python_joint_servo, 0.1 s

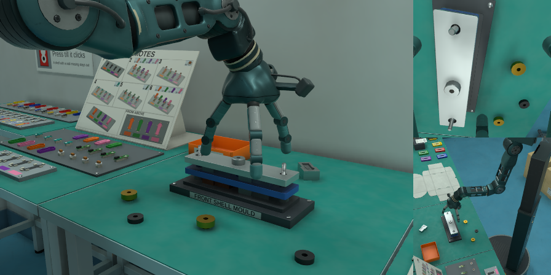R joints -42 5 92 -13 -59 -161, 392 249 112, 1 0 -100, -91 -42 -1, 148, tips 0 -84 152, 73 42 152, -73 42 153. Torso joints 845. Base. Camera 246 -392 313, 11 96 -25, 99 -11 0
arm.servo_j([-0.730, 0.092, 1.611, -0.228, -1.033, -2.802])
arm.gripper.move(0.148)
arm.move_thumb(0.000, -0.084, 0.152)
arm.move_index(0.073, 0.042, 0.152)
arm.move_middle(-0.073, 0.042, 0.153)
torso.move(0.845)
base.move(0.000, 0.000, 0.000)

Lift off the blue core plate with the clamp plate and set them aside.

arm.servo_j([-0.800, 0.137, 1.510, -0.159, -0.962, -2.889])
arm.move_thumb(0.000, -0.085, 0.152)
arm.move_index(0.073, 0.042, 0.153)
arm.move_middle(-0.073, 0.042, 0.152)
